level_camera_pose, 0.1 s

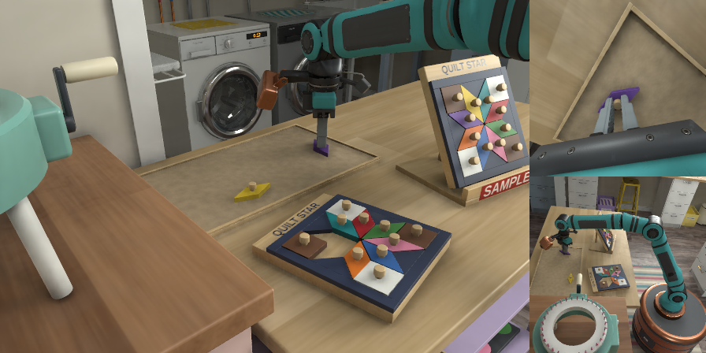R 119 387 918, -1 100 0, -8 0 -100, 13. Base. Camera 418, -1 46 89, 100 3 0
R530597480499600500492500400013 B500500500

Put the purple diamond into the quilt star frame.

R530594479500600500490500400000
